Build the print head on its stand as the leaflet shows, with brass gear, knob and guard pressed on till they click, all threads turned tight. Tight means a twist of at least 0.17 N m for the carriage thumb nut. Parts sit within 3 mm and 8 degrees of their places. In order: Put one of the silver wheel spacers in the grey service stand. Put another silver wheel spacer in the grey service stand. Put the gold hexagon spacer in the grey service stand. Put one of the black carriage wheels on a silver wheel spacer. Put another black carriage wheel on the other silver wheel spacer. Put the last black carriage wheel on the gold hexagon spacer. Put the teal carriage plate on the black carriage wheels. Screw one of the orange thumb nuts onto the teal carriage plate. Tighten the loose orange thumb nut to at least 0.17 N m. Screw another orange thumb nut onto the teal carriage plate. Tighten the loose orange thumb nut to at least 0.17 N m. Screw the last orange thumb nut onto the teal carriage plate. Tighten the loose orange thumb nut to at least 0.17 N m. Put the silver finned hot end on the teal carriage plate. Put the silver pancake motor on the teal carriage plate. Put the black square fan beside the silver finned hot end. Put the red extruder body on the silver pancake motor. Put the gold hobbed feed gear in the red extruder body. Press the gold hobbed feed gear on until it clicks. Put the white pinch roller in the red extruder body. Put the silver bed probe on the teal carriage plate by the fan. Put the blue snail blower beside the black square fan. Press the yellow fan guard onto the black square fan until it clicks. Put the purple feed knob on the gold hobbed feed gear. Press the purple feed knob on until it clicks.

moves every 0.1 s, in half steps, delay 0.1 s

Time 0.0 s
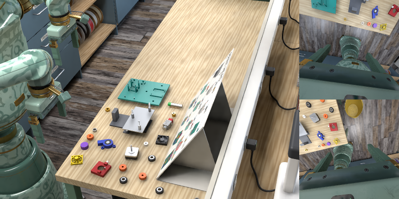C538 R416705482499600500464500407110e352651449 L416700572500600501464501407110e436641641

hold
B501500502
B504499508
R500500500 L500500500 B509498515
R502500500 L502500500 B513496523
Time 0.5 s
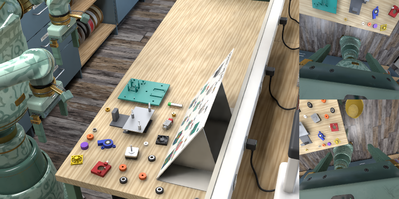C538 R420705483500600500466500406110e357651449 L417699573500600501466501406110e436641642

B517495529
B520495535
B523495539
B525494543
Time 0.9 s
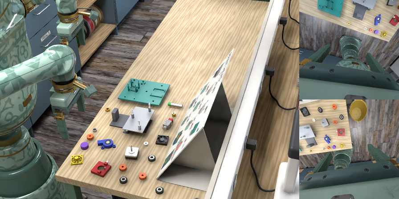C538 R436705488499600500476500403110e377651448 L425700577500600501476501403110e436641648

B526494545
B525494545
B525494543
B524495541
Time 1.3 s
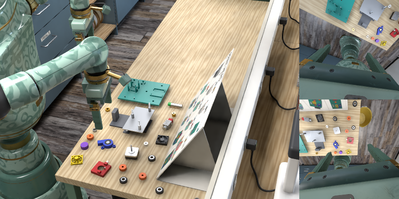C538 R457705497499600500489500401110e403651449 L434700583499600501489500401110e436641655

B521495537
B518496532
B515496526
R496498500 B511497519
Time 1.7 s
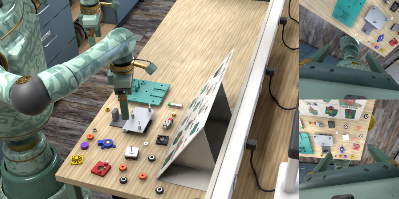C538 R471705505499600500498500400110e419651452 L440700588499600500498500400110e435641660

B506498511
hold
hold
hold
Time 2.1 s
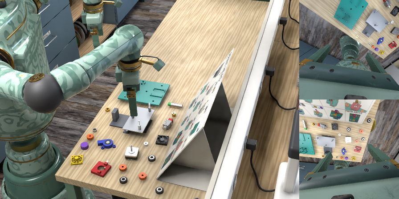C538 R474705507499600500501500400110e427651453 L441700590499600500501500400110e435641662

hold
hold
L509512523500502500500
L520526551500506500500
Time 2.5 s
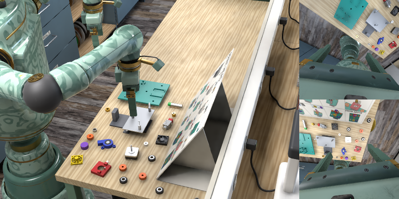C538 R474705507499600500501500400110e427651453 L441700590499600500500500400110e435641662

L528540572500508500500
L534546583500512500500
L536548585500514500500
L536546585500514498500
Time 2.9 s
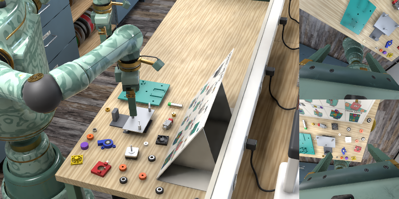C538 R474705507499600500501500400110e427651453 L448709606499600500493500400110e430650674

L536546587502516498500
L536548589502516498500
L536548587502516498500
L536548585500514500500
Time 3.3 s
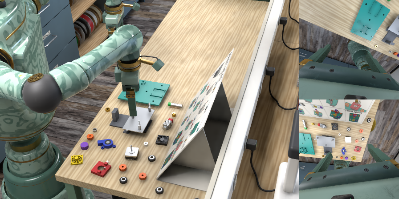C538 R474705507499600500501500400110e426651453 L455719625499600500481500402110e421661686

L535544581500512500500
L533540576502512498500
L527532562502508498500
L519524545500504498500
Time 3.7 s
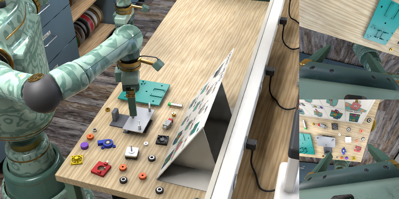C538 R474705507499600500501500400110e427651453 L463729643499600500472500404110e412670694

L509512523
L503504508
hold
hold
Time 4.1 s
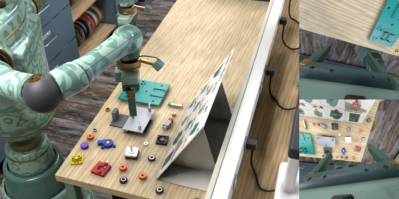C538 R474705507499600500501500400110e427651453 L464731646500600500471500404110e411671694

hold
hold
L498498498
L498496498
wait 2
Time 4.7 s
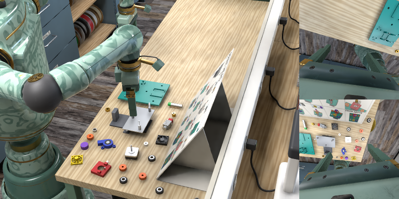C538 R474705507499600500501500400110e427651453 L464731646500600500471500404110e411671694

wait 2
R498500504502502500500
R497502510504504500500
R494504517508508503500e500500500
R493504525512512503500e500500500
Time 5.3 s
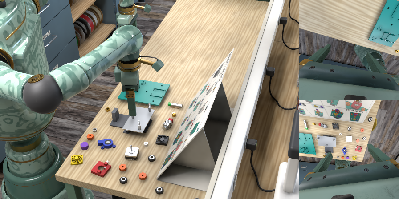C538 R474706508499600502499502400110e427652453 L464731646500600500471500404110e411671694

R492504533516514504500e500500500
R489504541519518506500e500500500
R486504549523522509500e500506498
R483502556527528513500e500506498
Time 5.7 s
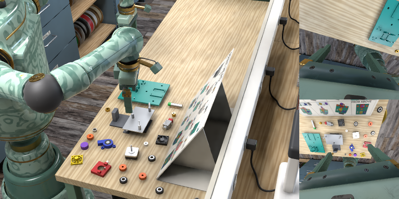C538 R471707518495598517484516403110e427652454 L464731646500600500471500404110e411671694

R482498564530532516500e500506498
R480494570534538520500e502506500
R479490576537544527500e500508498
R480482580538548533500e500508498
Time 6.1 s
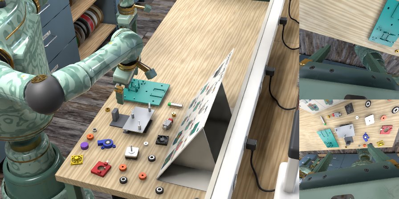C538 R468706532489590541454532417110e428653454 L464731646500600500471500404110e411671694

R484474583540552539500e502508500
R488464583543558545500e502508500
R492456582544564554500e502512496
R501450577543568564500e502512498 Le500498500
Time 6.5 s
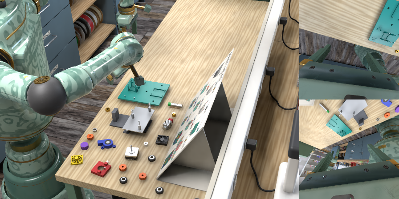C538 R465699550487569571415529455110e428655454 L464731646500600500471500404110e411670694

R514448570544570574500e504510500
R527444562545572582500e504512500 L500500500e502508498
R538444549544572588500e502512498
R550454534543574596500e504514500
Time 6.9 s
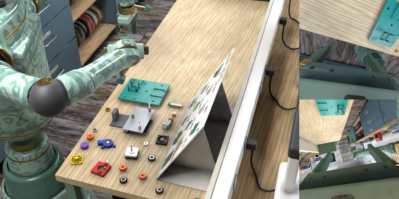C538 R469689562496543590401486502110e429656454 L464731646500600500471500404110e411671694

R564466522544576604500e502514498
R574482507545576608500e504516500
R578500491545576610500
R570516484543574612500
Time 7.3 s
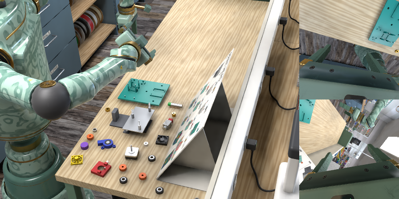C538 R483683566526521594451418531110e430658455 L464731646500600500471500404110e411671694

R556530485543568612500
R542542485541566610500
R530554481540566607500e512502516
R517566478536566603500e510496513
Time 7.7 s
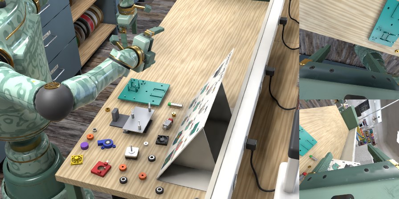C538 R495693562554530578549413499110e432660457 L464731646500600500471500404110e411671694

R503576472533568599500e510498513
R488584468529570596500e510502513
R475580471524570589500e512500516
R460568477520566583500e512494518
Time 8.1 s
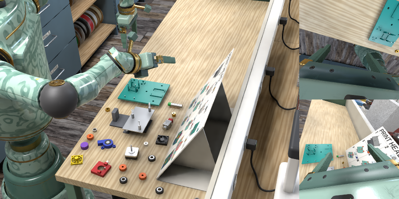C538 R493709556559557557580468450110e434661460 L464731646500600500471500404110e411671694

R452560482517564577500
R444554481514562570500
R438550480508562565500
R436542478503560559500e512494520
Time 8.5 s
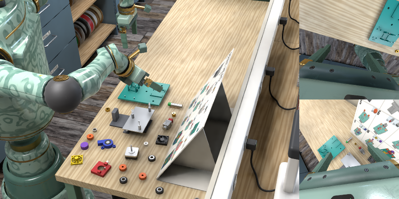C538 R482722552545580539552512416110e436659463 L464731646500600500471500404110e411671694

R434536478498556554500e510498515
R432532478496552548500e509500513
R434524478493548541500e508496515
R436520478490544537500e508494515
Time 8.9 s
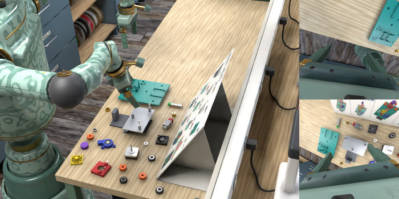C538 R469728547529593524514521403110e438659465 L464731646500600500471500404110e411671694

R442512481488538533500e508494517
R448508482488534529500e507498513
R454506482489530523500e505500509
R460504483490526519500e503498506
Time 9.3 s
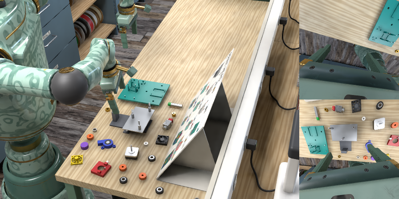C538 R456731542510599509480510403110e439658468 L464731646500600500471500404110e411672694

R465500486490520515500e503494508
R471500488490516513500e505500511
R479500491493512509500
R487500494495508505500
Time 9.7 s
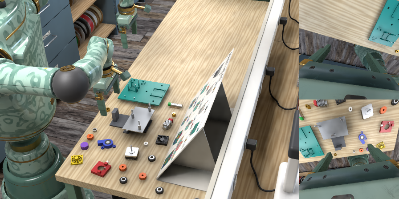C538 R450731540501600501467502406110e440658470 L464731646500600500471500404110e411672694

hold
hold
hold
R485522504500500500483
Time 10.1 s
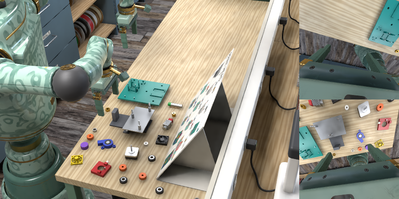C538 R450731539500600500465500406110e440657470 L464731646500600500471500404110e411672694

R469546510500500502460
R456566515500500502460
R450574516500500500466e515556522
R448578518
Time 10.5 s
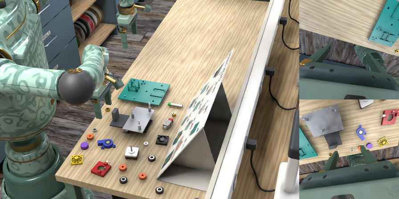C538 R443742542499600500465500406054e442662473 L464731646500600500471500404110e411672694

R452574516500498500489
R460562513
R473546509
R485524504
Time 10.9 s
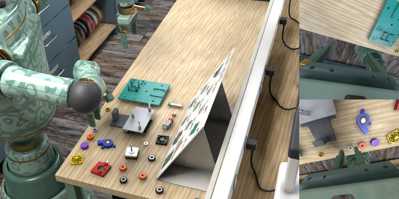C538 R433756545499600499466499406032e445674478 L464731646500600500471500404110e411671694

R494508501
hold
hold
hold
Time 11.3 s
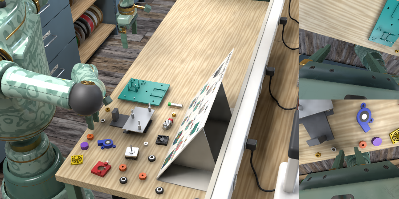C538 R432759545499600500466499406032e445677480 L464731646500600500471500404110e411671694

R507492511
R515486526
R522490539
R523498547
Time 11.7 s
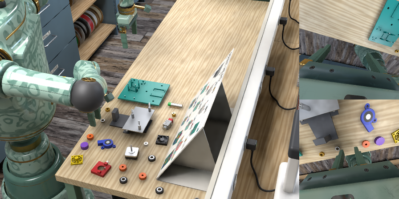C538 R435757550499600500466499406032e447676484 L464731646500600500471500404110e411671694

R521504543
R517506530
R508504515
hold
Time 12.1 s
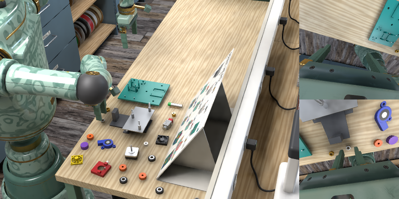C538 R439758557499600499466499406032e448677490 L464731646500600500471500404110e411671694

hold
hold
hold
R500518502
R500534502
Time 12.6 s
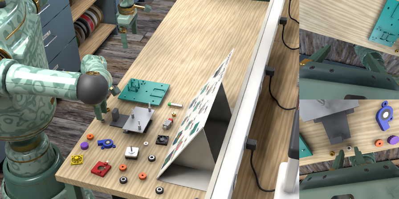C538 R439758557499600500466499406032e448677490 L464731646500600500471500404110e411671694

R498534500
R498524498
R498512500
R500504500
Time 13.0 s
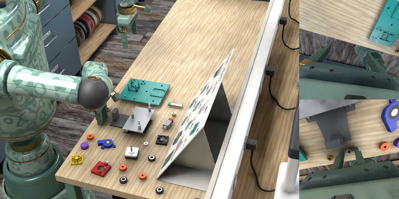C538 R438765557499600500466499406032e448682491 L464731646500600500471500404110e411671694

hold
hold
R498498500500500500478
hold
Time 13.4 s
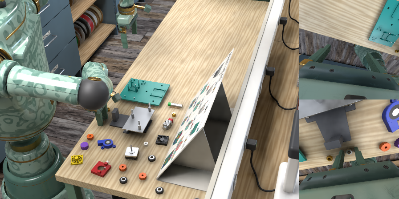C538 R438765557499600500466499406032e448682491 L464731646500600500471500404110e411671694

R500500500
R500500500
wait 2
R500478500
R500452500
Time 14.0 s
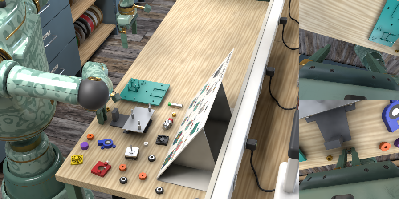C538 R438765557499600499466499406015e448681491 L464731646500600500471500404110e411672694

R506430501
R518420500498500500500
R544428503
R572446505e499472494
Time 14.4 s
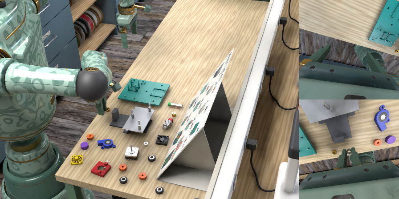C538 R440752557500600499466499406015e449671490 L464731646500600500471500404110e411671694

R590470507
R598490506
R600500506
R600502506
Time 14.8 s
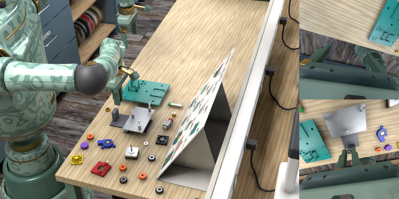C538 R461745559499600499466498406015e449669492 L464731646500600500471500404110e411672694

R592504505
R580504506
R558508503
R536512502
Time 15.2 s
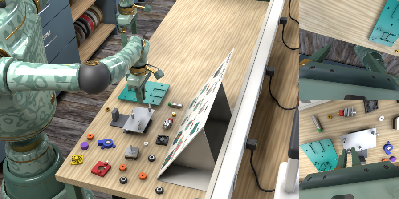C538 R478745560499600499466498406015e450672497 L464731646500600500471500404110e411672694

R518510500
hold
hold
hold
